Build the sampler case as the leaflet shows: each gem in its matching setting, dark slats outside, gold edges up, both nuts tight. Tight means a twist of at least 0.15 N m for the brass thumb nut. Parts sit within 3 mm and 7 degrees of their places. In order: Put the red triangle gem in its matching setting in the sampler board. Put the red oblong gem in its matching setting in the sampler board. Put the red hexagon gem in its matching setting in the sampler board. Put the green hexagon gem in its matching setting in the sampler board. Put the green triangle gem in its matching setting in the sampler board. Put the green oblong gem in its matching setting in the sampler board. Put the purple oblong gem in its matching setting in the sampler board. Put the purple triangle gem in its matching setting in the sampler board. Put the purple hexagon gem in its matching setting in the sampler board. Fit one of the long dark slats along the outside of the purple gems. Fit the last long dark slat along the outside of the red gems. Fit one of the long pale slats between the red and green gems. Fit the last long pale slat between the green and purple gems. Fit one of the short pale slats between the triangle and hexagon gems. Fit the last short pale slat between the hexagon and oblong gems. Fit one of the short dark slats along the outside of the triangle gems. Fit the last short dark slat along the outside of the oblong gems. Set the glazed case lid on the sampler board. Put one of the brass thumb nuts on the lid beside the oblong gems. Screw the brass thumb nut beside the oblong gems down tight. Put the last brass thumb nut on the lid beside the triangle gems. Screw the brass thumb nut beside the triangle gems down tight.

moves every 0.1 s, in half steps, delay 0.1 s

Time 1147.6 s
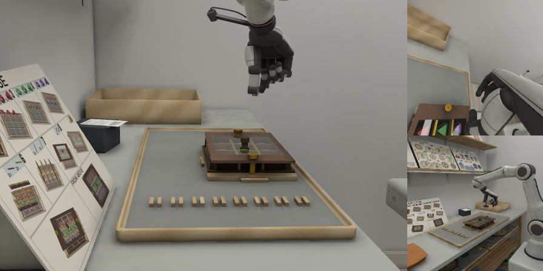C514 R536541535501600502539498592024t524535655i524598656m509562605r486557594l470556585e631464502

done
